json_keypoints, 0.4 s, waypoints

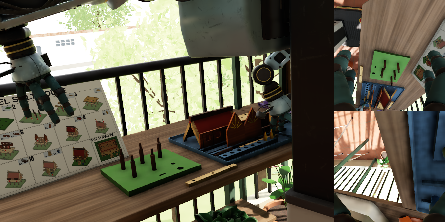R 178 -413 43, -40 -18 -90, 86 -41 -30, 112, tips 19 -91 116, 19 96 112, -19 95 113, -19 -94 113. L 423 277 258, 2 -21 -98, 100 7 0, 112, tips 19 66 131, 19 -66 131, -19 -66 131, -19 66 131. Base. Camera -298 556 398, 73 -65 -23, -68 -73 -11
{"right": {"points": [226.1, -391.9, 151.1, 121.4, -386.2, 63.1, 234.7, -440.3, 23.4], "thumb": [18.6, -90.7, 115.7], "index": [18.6, 95.5, 111.7], "middle": [-18.6, 94.6, 112.9], "ring": [-18.6, -94.5, 112.7]}, "left": {"points": [421.3, 302.3, 375.2, 489.0, 281.6, 258.1, 357.7, 271.9, 257.9], "thumb": [18.6, 65.9, 130.8], "index": [18.6, -65.9, 131.0], "middle": [-18.6, -65.9, 131.0], "ring": [-18.6, 65.8, 131.0]}, "base": [0.0, 0.0, 0.000]}

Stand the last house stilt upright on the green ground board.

{"right": {"points": [217.6, -409.1, 149.5, 112.1, -403.1, 62.5, 224.9, -457.6, 21.8], "thumb": [18.6, -94.1, 112.4], "index": [18.6, 98.3, 108.6], "middle": [-18.6, 95.0, 112.7], "ring": [-18.6, -95.1, 112.7]}, "left": {"points": [421.1, 302.0, 375.3, 488.8, 281.3, 258.2, 358.0, 271.6, 257.9], "index": [18.6, -66.2, 131.1], "middle": [-18.6, -66.2, 131.1], "ring": [-18.6, 66.4, 130.9]}, "base": [-0.1, 0.1, 0.000]}
